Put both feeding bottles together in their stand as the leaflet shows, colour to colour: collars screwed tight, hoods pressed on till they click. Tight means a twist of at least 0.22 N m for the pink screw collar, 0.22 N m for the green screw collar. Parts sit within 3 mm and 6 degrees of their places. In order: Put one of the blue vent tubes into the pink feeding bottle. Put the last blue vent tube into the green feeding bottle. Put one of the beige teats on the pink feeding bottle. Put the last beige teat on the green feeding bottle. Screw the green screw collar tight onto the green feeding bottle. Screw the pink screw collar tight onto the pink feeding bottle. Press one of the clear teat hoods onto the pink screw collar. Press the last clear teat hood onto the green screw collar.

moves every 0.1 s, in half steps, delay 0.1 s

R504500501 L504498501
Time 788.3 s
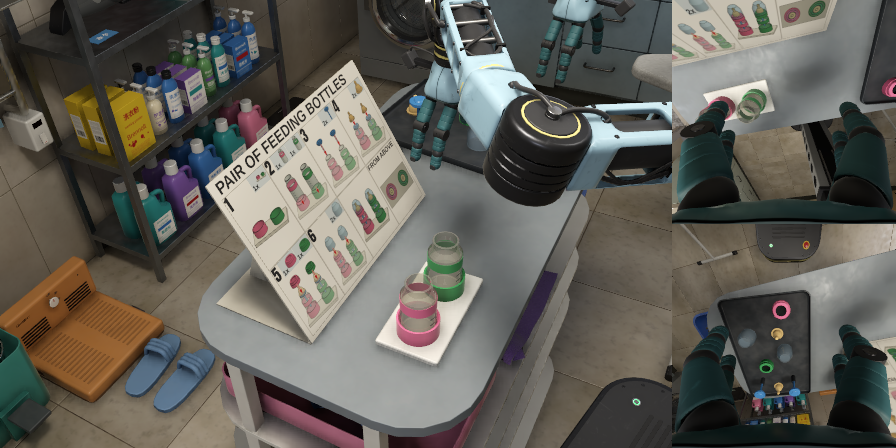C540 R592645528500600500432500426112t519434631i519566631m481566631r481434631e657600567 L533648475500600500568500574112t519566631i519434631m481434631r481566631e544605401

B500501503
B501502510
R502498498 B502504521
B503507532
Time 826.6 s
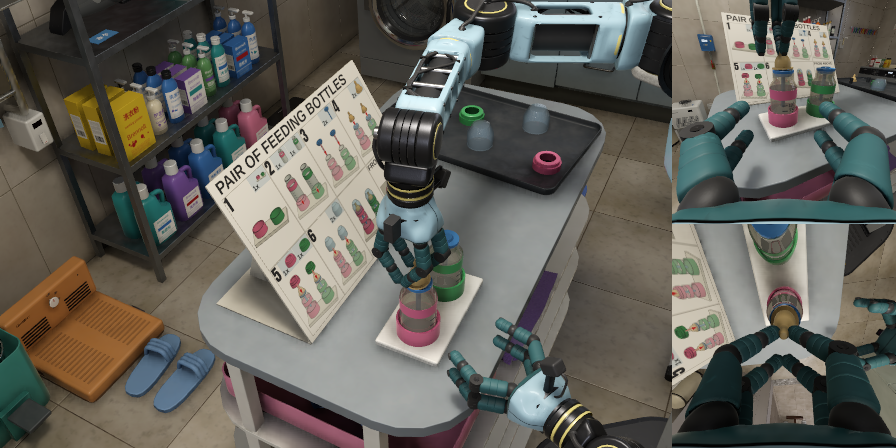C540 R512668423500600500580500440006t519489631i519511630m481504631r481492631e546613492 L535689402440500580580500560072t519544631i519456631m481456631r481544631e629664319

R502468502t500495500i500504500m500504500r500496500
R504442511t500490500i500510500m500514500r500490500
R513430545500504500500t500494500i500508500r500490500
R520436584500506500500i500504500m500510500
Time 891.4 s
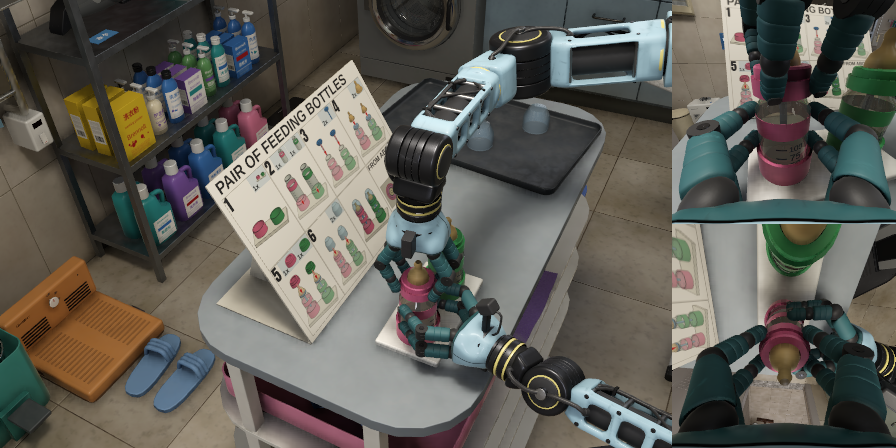C540 R516677427500600500587500451034t519475630i519526631m481528631r481473631e561625489 L516691426427500569569500573048t519531630i519466631m481467631r481532631e616680340

R502500498500650500500
R502500498500650500500e501506496
R502500500500650500500
R500500500500650500500
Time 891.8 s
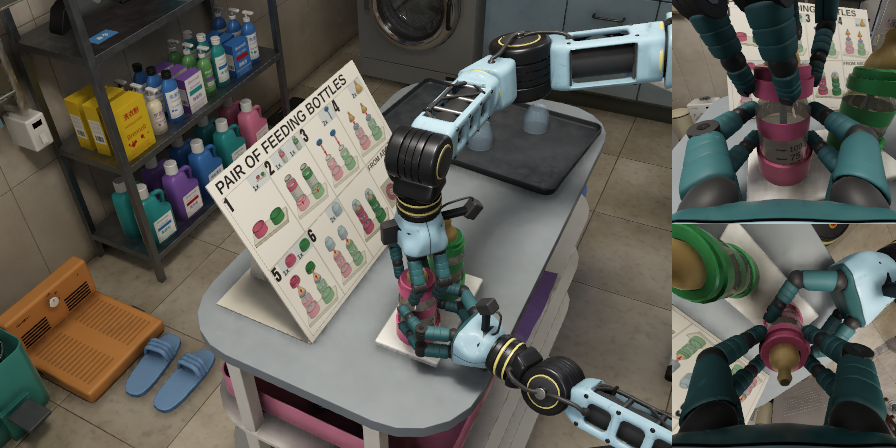C540 R516678427500600500518500402034t519475630i519526631m481528631r481473631e561627488 L516691426427500569569500573048t519531630i519466631m481467631r481532631e616680340

R500500500500650500500
R502500500500650500500e500504498
R502498500500650500500
R502498500500650500500
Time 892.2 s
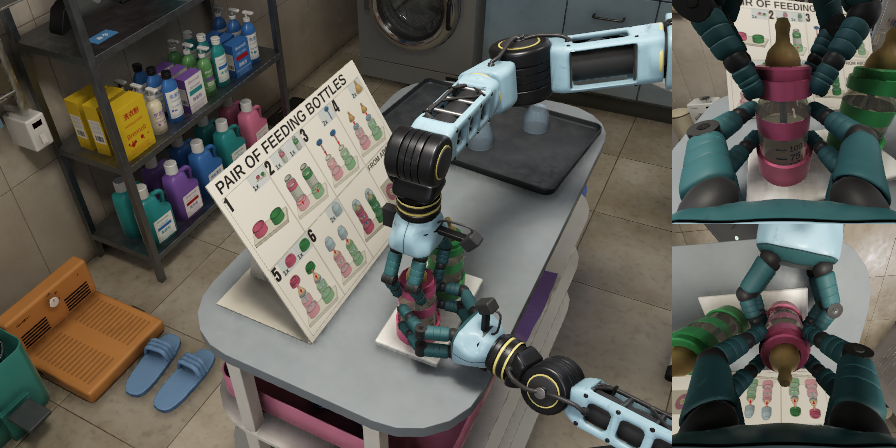C540 R516678427501600500436500423034t519475630i519526631m481528631r481473631e561628488 L516691426427501569569500573048t519531630i519467631m481467631r481532631e615679340

R502500500500650500500
R502500500500650502500
R502500500500650502500
R502500502500650500500e501510496
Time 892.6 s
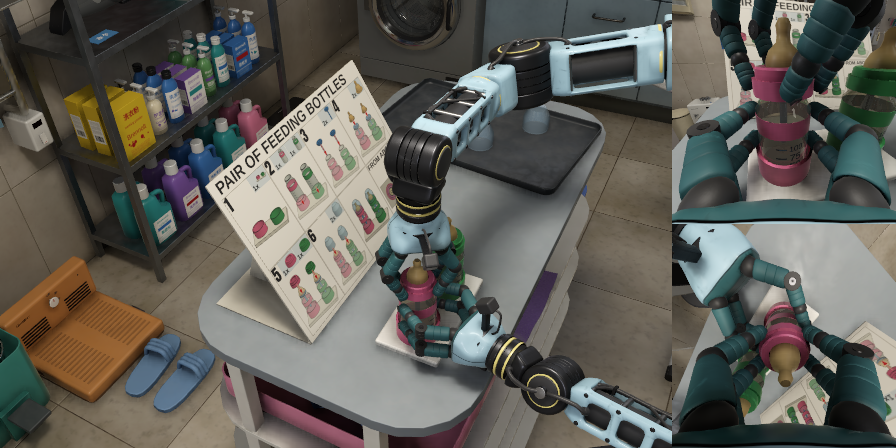C540 R516678427500600500400500500034t519475630i519526631m481528631r481473631e561629488 L516691426427501569569501573048t519531630i519467631m481467631r481532631e615679340

R502498502500650500500
R502500502500650500500
R502500502500650502500
R502500502500648502500e502512498
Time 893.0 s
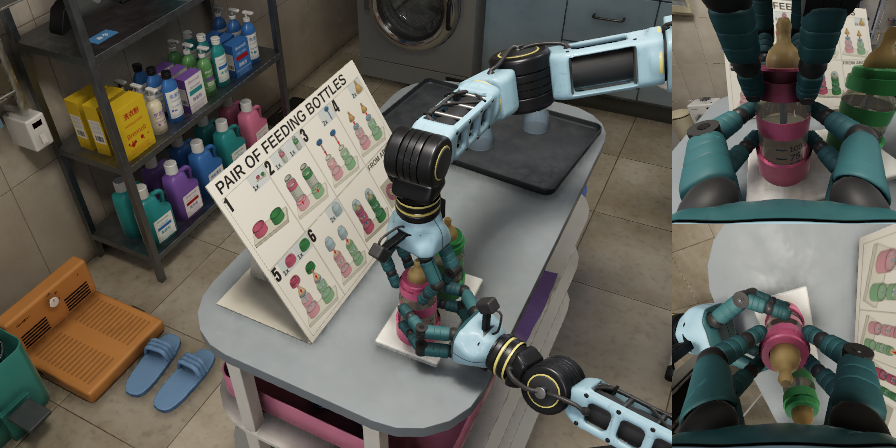C540 R515678427501600500436501577034t519475630i519526631m481528631r481473631e562631487 L517691426427500569569501573048t519531630i519467631m481467631r481532631e616679340

R504498501500632500500
R504500501500608500500
R504500501500568500500
hold
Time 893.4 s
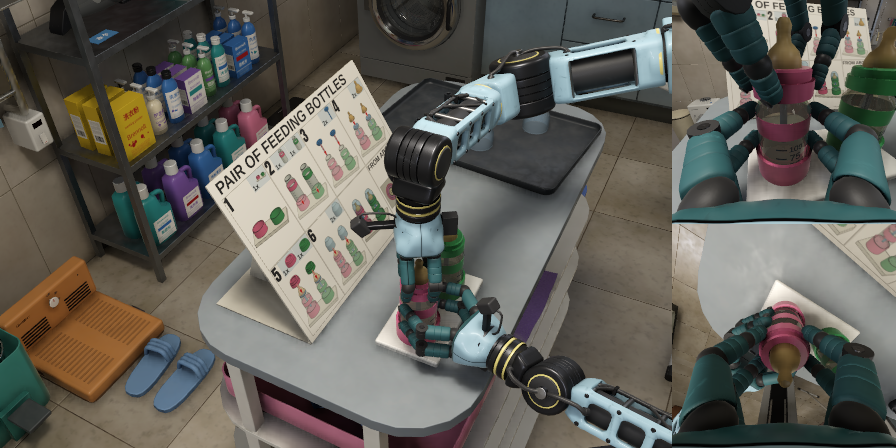C540 R515678427500600500504500600034t519475630i519526631m481528631r481473631e562633487 L517691426427500569569501573048t519531630i519467631m481467631r481532631e616680340

Rt499518494i501469487m501467486r501532487
hold
R502498500
R502498500500500500500i501470487m501468487r501532487
hold
Ri501470487m501468487r501532487
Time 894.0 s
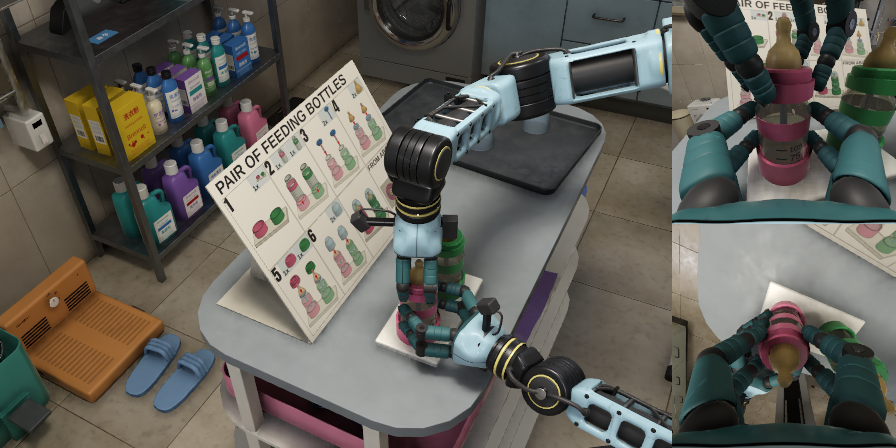C540 R515678427501600500513500599034t519475630i519526631m481528631r481473631e562634487 L517691426427500569569501573048t519531630i519467631m481467631r481532631e616680340

Ri501470487m501468487r501532487
R504498501500498502500t499510497i501484495m501483495r501517495
R504498501500494502500t500501500i500501500m500501500r500501500
R502498500500478502500t500498500i500502500m500502500r500498500
R502498500500452500500t500497500i500504500m500504500r500497500
R502498500500420500500t500492500i500508500m500507500r500493500
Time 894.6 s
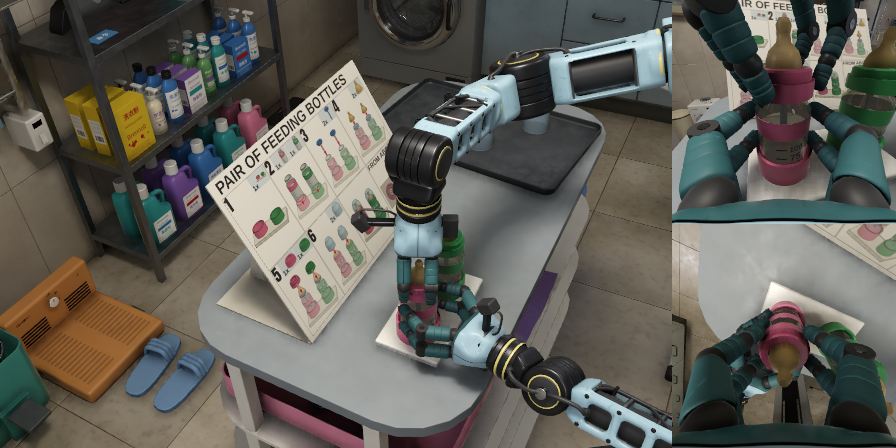C540 R515678427500600500509500600039t519473630i519528631m481530631r481470631e562634487 L517691426427500569569501573048t519531630i519467631m481467631r481532631e616680340

R502498500500390500500t499491500i500508500m500507500r500493500e498486502
R502498500500372500500i500505500m500504500r500496500
R502500500500364500500t499498500m500501500r500499500
R502500500500362500500
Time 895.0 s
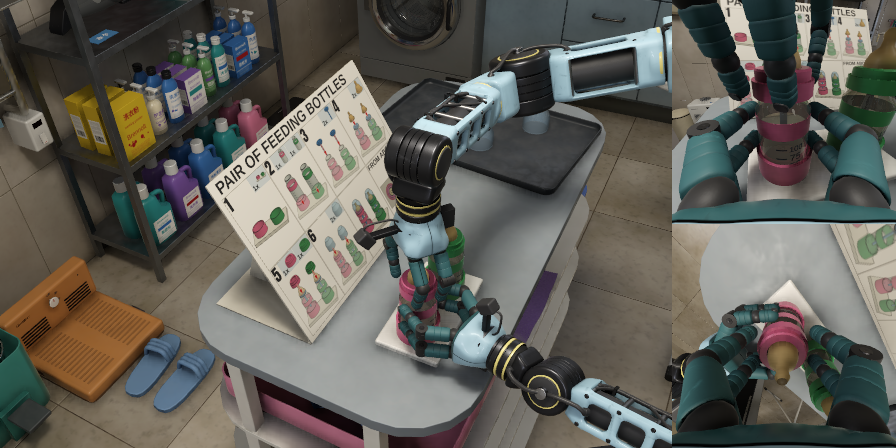C540 R515678427500600500455500589055t519464630i519535631m481536631r481464631e562632487 L517691426427500569569500573048t519531630i519467631m481467631r481532631e616679340

R502498500500362500500e498488502
R504498501500360500500
R502498500500360500500
R502498500500360500500
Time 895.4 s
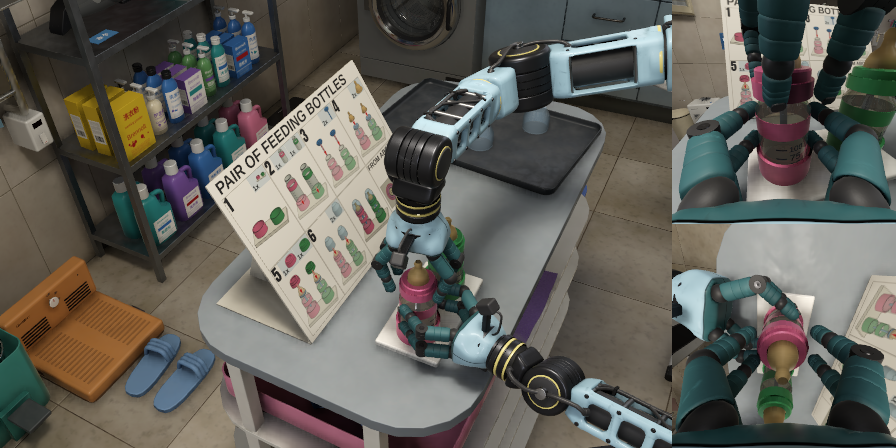C540 R515678427500600500404500529055t518464630i519535631m481536631r481464631e561630488 L517691426427500569569500573048t519531630i519467631m481467631r481532631e616680340

R502498498500362500500e498486500
R502498498500362500500
R502500500500362500500
R502498500500360500500
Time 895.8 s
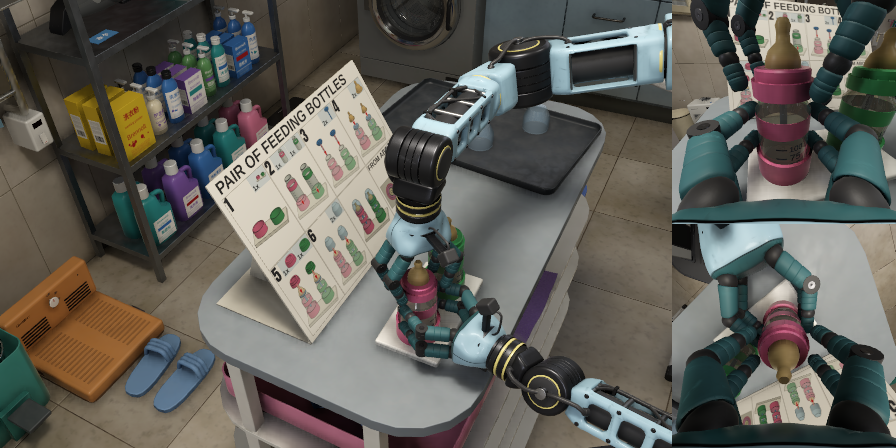C540 R515678427500600500413500450055t518464630i519535631m481536631r481464631e561628488 L517691426427500569569500573048t519531630i519467631m481467631r481532631e616679340

R502498500500360500500
R504498499500360500500e496488497
R504500499500362500500
R502500500500362500500
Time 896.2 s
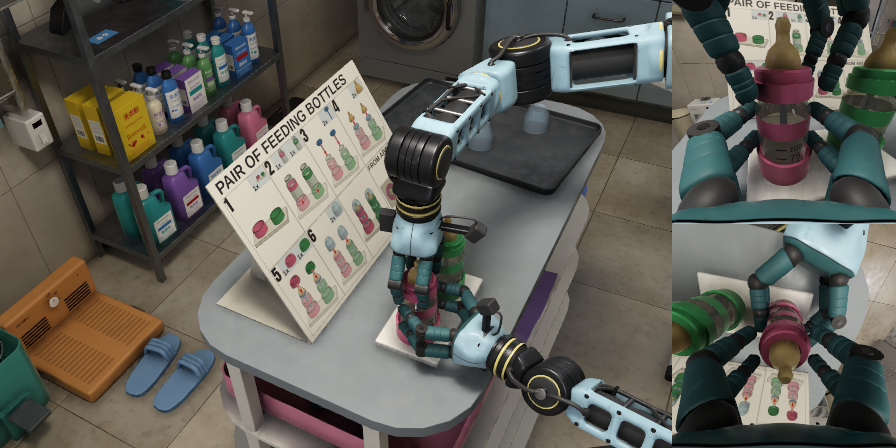C540 R515678427500600500477500403055t518464630i519535631m481536631r481464631e561627488 L517691426427500569569500573048t519531630i519467631m481467631r481532631e616679340

R502498500500360500500
R502498500500360500500
R502498500502360500500e499492496
R502498500502370500500
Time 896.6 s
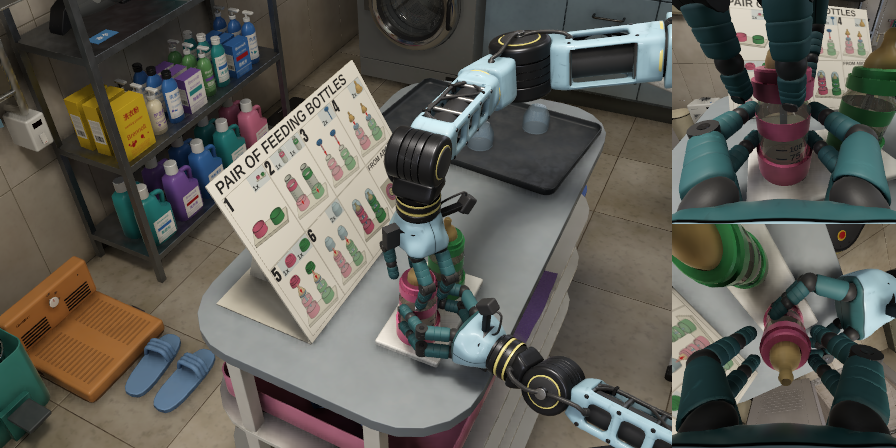C540 R515678427500600500555500417055t518464630i519535631m481536631r481464631e561626489 L517691426427500569569500573048t519531630i519467631m481467631r481532631e616680340

R502498500500388500500
R504500499500418500500
hold
hold
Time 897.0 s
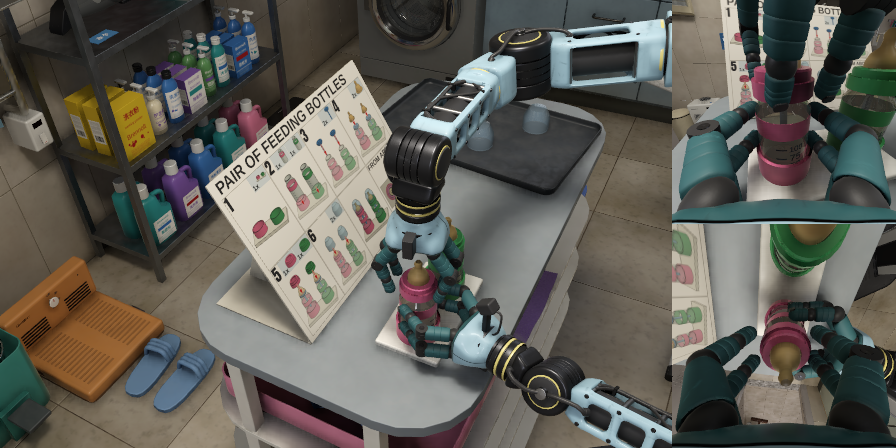C540 R515678427500600500595500470055t518464630i519535631m481536631r481464631e561625488 L517691426427500569569500573048t519531630i519467631m481467631r481532631e616679340

R502498500
R502498500500498500500
hold
hold
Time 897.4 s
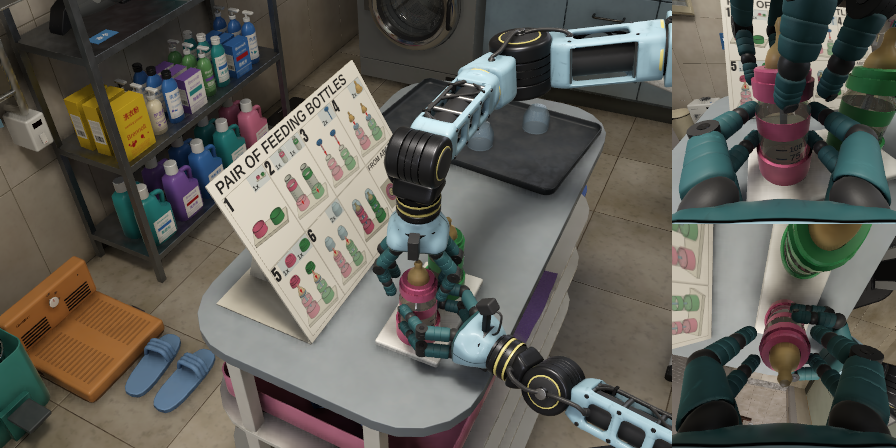C540 R515678427500600500597500478055t518464630i519535631m481536631r481464631e561625488 L517691426427500569569500573048t519531630i519467631m481467631r481532631e616679340

hold
R502498500500504500500t500506500i500494500m500494500r500506500
R502498500500508500500t500512500i500488500m500488500r500512500
R502498500500512500500t500512500i500488500m500488500r500512500
R502500500500518502500t500511500i500488500m500496500r500512500
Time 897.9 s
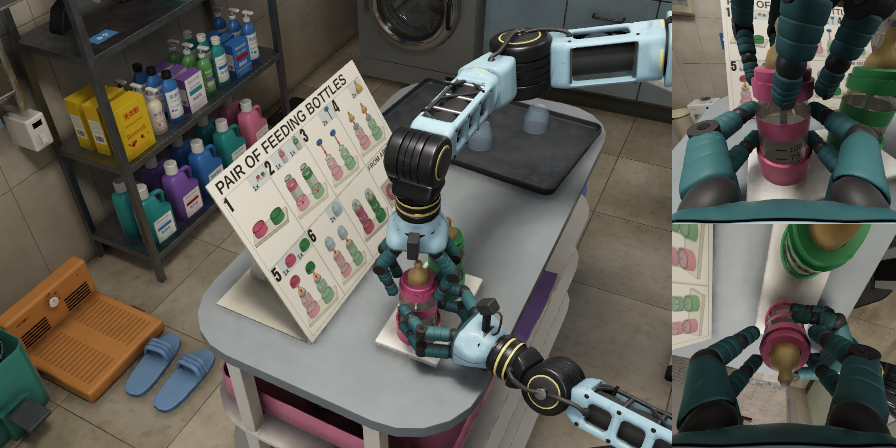C540 R515678427500600500597500477044t518470631i519531631m481531631r481469631e561625488 L517691426427500569569500573048t519531630i519467631m481467631r481532631e616679340

R502500500500542502500t500503500i500494499m500493499r500506499e498498498
R502500498500572500500t500510497i500480494m500479494r500518494
R502500498500604500500t500518493i500468487m500466488r500529488
R502500498500628500500t500520492i500467486m500465486r500532486
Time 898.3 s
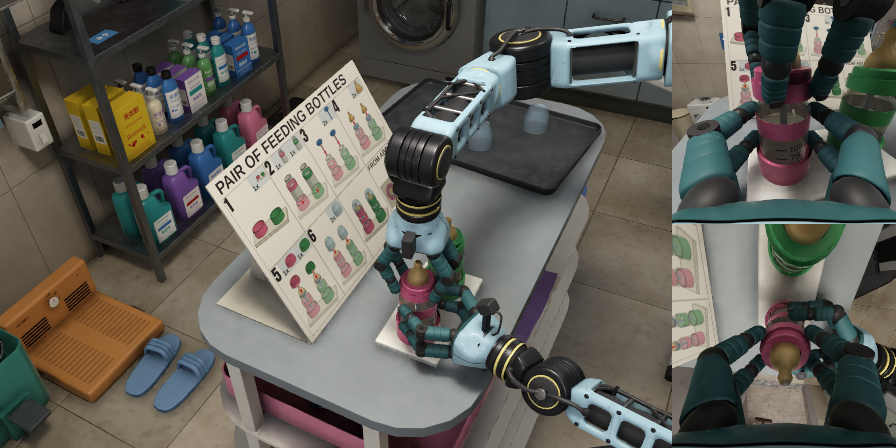C540 R515678427500600500590500456038t518474631i519528631m481530631r481473632e561625489 L516691426427500569569500573048t519531630i519467631m481467631r481532631e616679340

R502502500500644500500t500519493m500467487e500506498
R502502500500650500500r500531487
R502502500500650500500
R502502500500650500500
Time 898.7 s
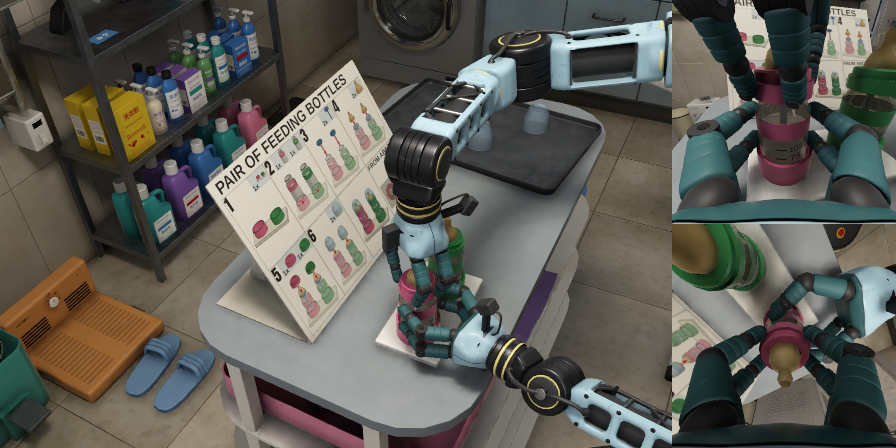C540 R515678427500600500533500405036t519475630i519527631m481528631r481474631e561626488 L516691426427500569569500573048t519531630i519467631m481467631r481532631e616680340

R502502500500650500500e501510496
R502502500500652500500
R502502500500652500500
R500502500500648500500e501508496
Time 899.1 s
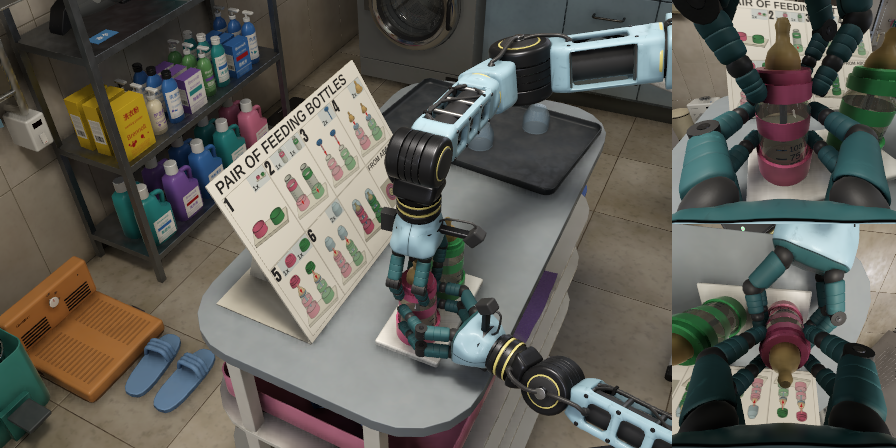C540 R516678427500600500448500415036t519475630i519527631m481528631r481474631e561628488 L516691426427500569569500573048t519531630i519467631m481467631r481532631e615679340

R500502500500632500500
R500502500500610500500
R502502500500580500500
R502502500500554502500
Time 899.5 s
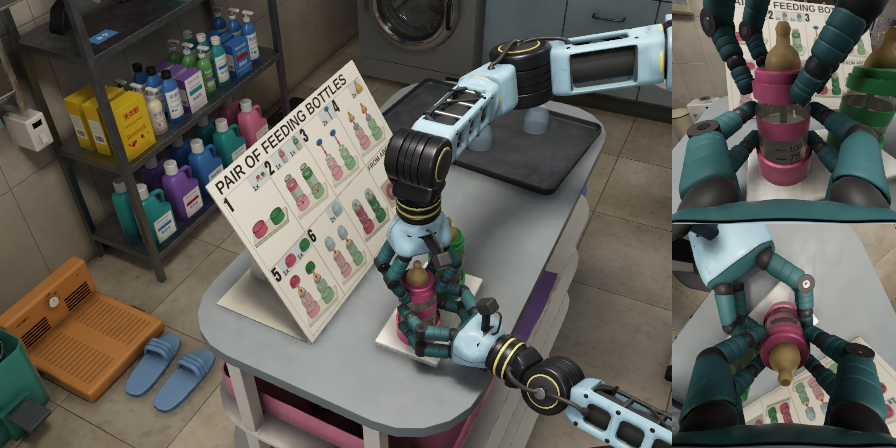C540 R516678427501600500403501476035t519475630i519527631m481528631r481474631e561629488 L516691426427501569569500573048t519531630i519467631m481467631r481532631e615679340

R502502502500538502500
R502502502500532502500
R500502502500526500500
R500502502500518500500
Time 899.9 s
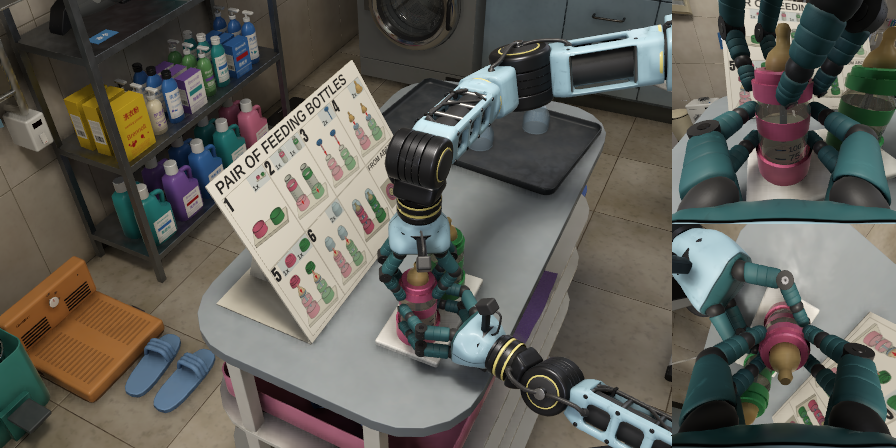C540 R516678427500600500400500503035t519475630i519527631m481528631r481474631e561630488 L517691426428500569569500572048t519531630i519467631m481467631r481531631e615679340

R500502502500514500500
R502502502500512502500
R502502502500512502500
R500502502500512502500
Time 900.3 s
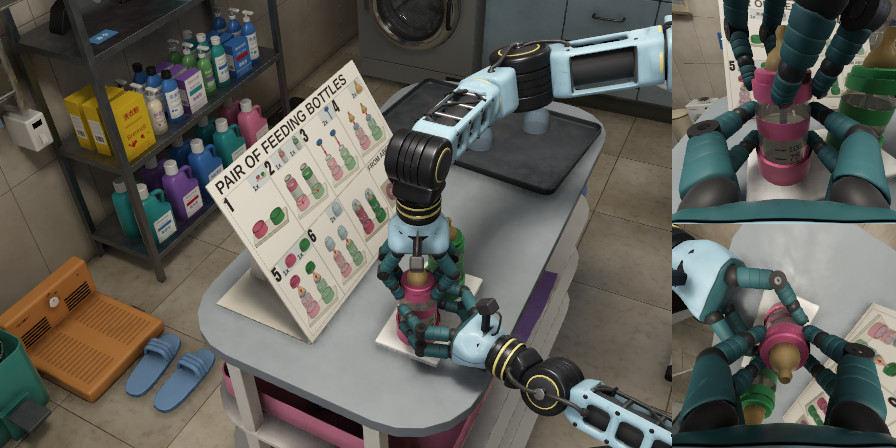C540 R516678427500600500401500512035t519475630i519527631m481528631r481474631e561630487 L517691426428500569569500572048t519531630i519467631m481467631r481531631e615679340

R500502502500518500500
R500502502500524500500
R500502502500528500500
R502502502500530502500e500498502
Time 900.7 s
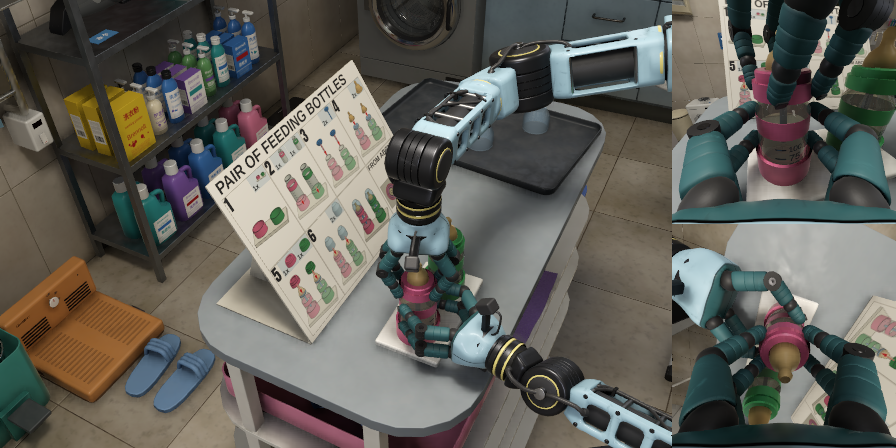C540 R516678427500600500402500521035t519475630i519527631m481528631r481474631e561631487 L517691426428500569569501572048t519531630i519467631m481467631r481531631e615679340

R502502502500530502500
R502502502500530502500
R500502502500524500500
R500502502500520500500
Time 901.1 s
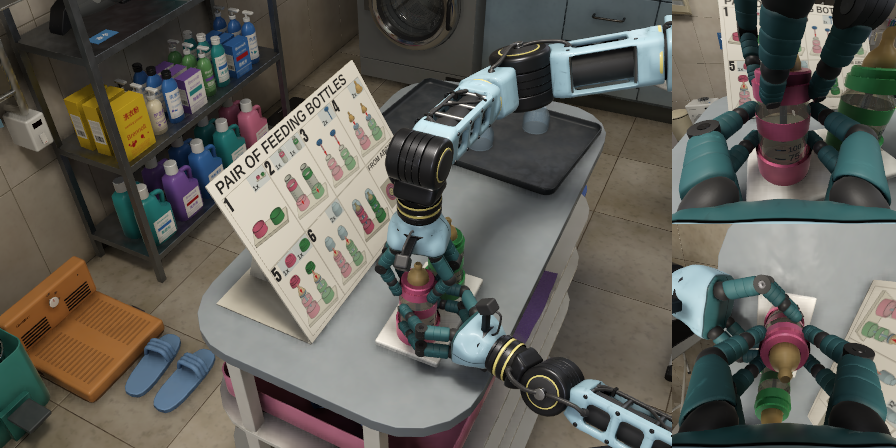C540 R516679427500600500407500536035t519475630i519527631m481528631r481474631e561630488 L517691426428500569569501572048t519531630i519467631m481467631r481531631e615679340

R502498500500496500500 L502498500500500500500
hold
Lm500534488r500469490
hold
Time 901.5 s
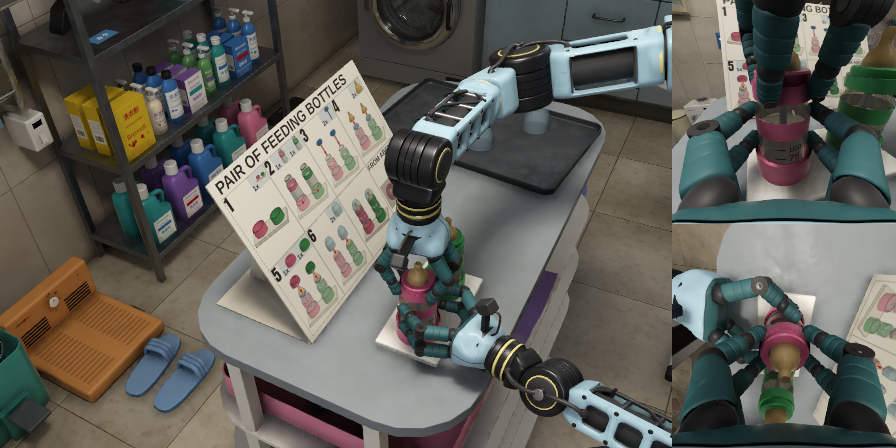C540 R516678427501600500408500538035t519475630i519527631m481528631r481474631e561631487 L517691426429501570570501571048t519531630i519466631m481467631r481531631e614679339

hold
Rt499518494i501469487m501468487r501531487
Rt499513496i501477492m501477492r501523492 Lt500485497i500525494m500525494r500478495
Rt500504499i500493498m500493498r500507498 Lt500496499i500507499m500507499r500493499
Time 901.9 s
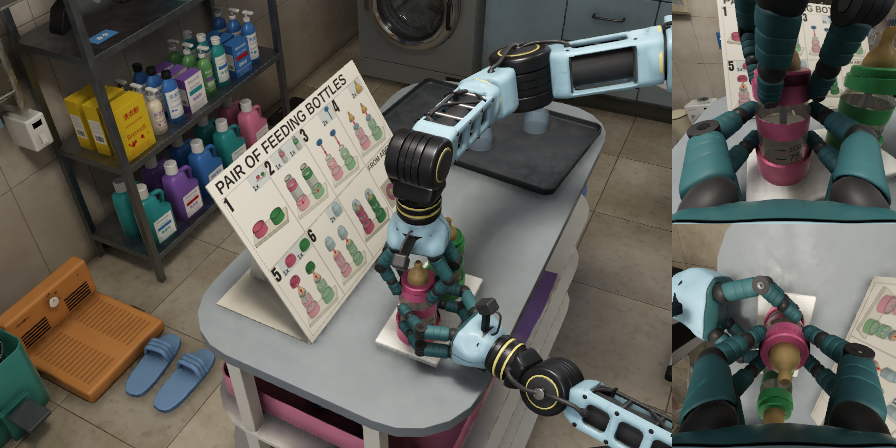C540 R516678427500600500407500537036t519475630i519527631m481528631r481473631e561631487 L517691426428501570570501572049t519531630i519466631m481466631r481532631e615679339

R502498500t500499500i500501500m500501500r500499500 Lt500501500i500499500m500499500r500501500
R502496500t500497500i500503500m500503500r500497500 Lt500503500i500497500m500497500r500503500
R502490500t500495500i500505500m500505500r500495500 L505498497t500506500i500495500m500495500r500505500
R504466501t500492500i500507500m500507500r500493500 L516500487500504500500t500512500i500489500m500489500r500512500
R506436503t499493501r500494500 L531500473500510500500i500492500m500492500
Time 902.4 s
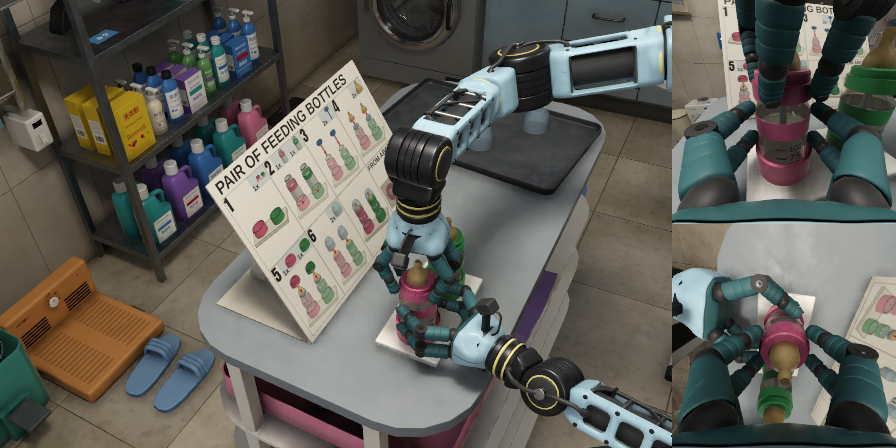C540 R515678427500600500407500538045t519470630i519531631m481532631r481469631e561630487 L517691426428501570570501572058t519536630i519462631m481462631r481536631e615679339

R512404516t499496501i500503500m500502500r500497500 L548500455500514500500t500506501i500496500r500507501
R522394536e500446535 L558498443500518500500m500499499r500502500
R542418574e515454578 L562496433502522500500
R559454609e536472615 L558494431502522500500t500499500
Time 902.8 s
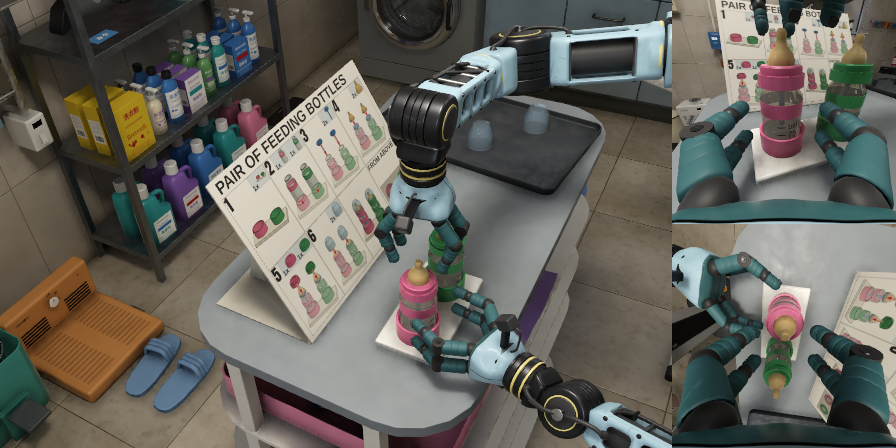C540 R517663430500600500407500538054t518465631i519535631m481536631r481465631e561625490 L524691418434501575575501566073t519545631i519456631m481456631r481544631e617676330

R571484631 L550492429500516500500
R574498640 L542492432500510500500
R574508638 L530490440m500500501
R575518636 L522492453
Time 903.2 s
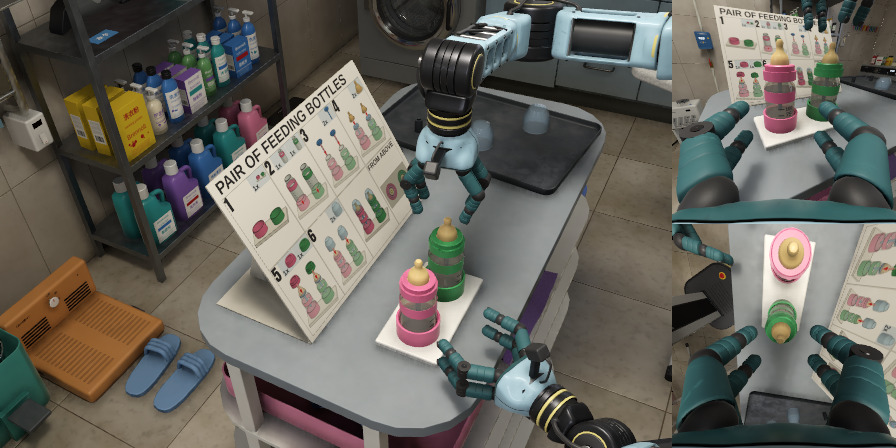C540 R529659451499600499407499538054t518465631i519535631m481536631r481465631e569622510 L532690407440501580580500560072t519544631i519456631m481456631r481544631e620669315

R575526636 L515494472
R575532636
R575534636
R575534636 L502500498
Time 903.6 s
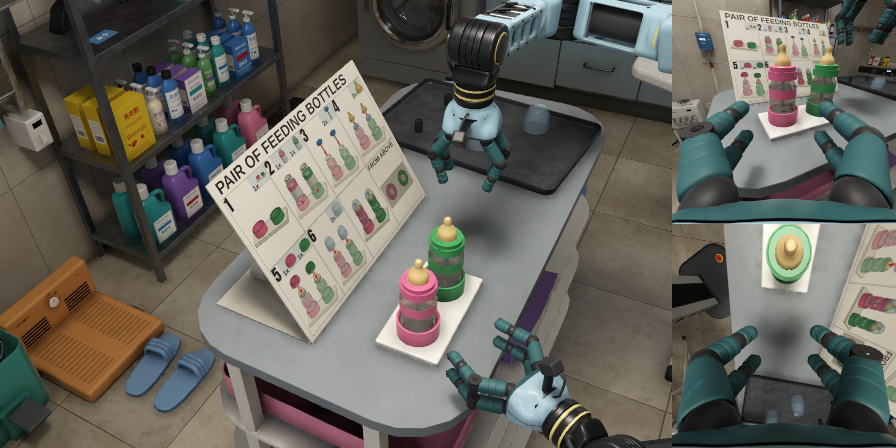C540 R541664474499600499407499538054t518465631i519535631m481536631r481465631e586623530 L535689402441501581581500559072t519544631i519456631m481456631r481544631e623666311

R575532634
R575532634
R575532634
R575532634
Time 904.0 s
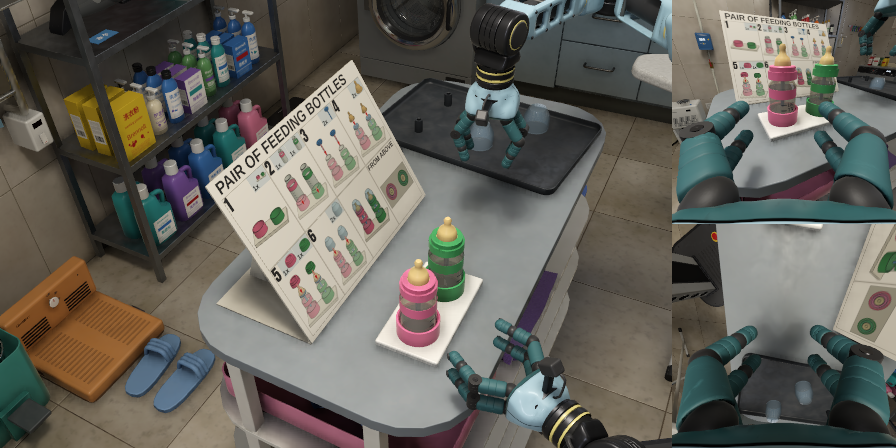C540 R553669496499600500407500538054t518465631i519535631m481536631r481465631e611618542 L535689402441500581581500559072t519544631i519456631m481456631r481544631e623666311

R575530632
R573530632
R573530632
R573530632
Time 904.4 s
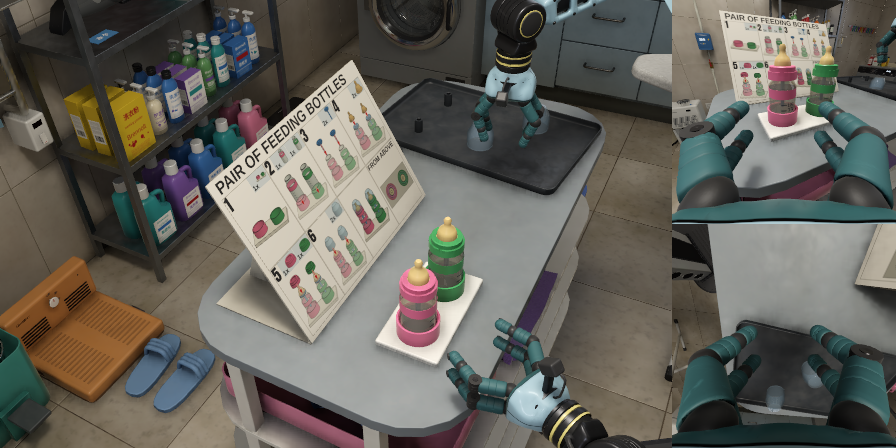C540 R565675519500600499407500537054t518465631i519535631m481536631r481465631e635609543 L535689402441500581581500559072t519544631i519456631m481456631r481544631e623666311

R573530632e585472476
R573530634e569482477
R573530632e558490479
R571532631
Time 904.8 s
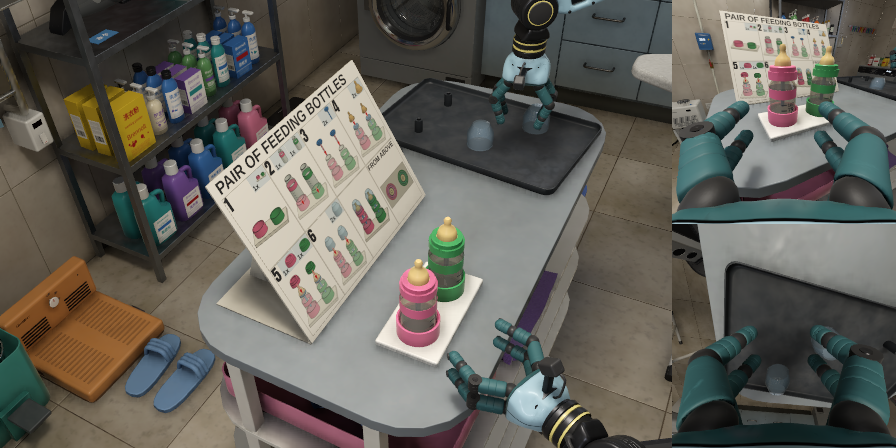C540 R578680541500600499407500538054t518465631i519535631m481536631r481465631e650604539 L535689402441500581581500559072t519544631i519456631m481456631r481544631e623665311

R570530627502500500500
R565528618
R555522598
R542516574
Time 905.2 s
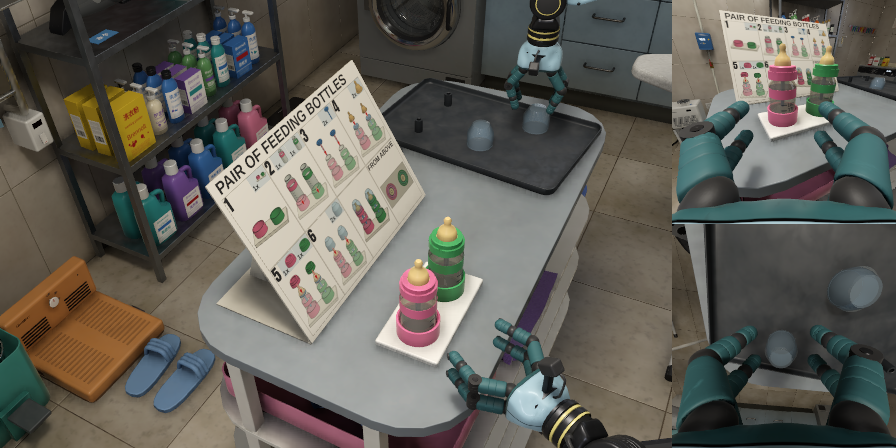C540 R589686562500600499407500538054t518465631i519535631m481536631r481465631e656603536 L535689402441500581581500559072t519544631i519456631m481456631r481544631e623665311

R525508543
hold
hold
hold
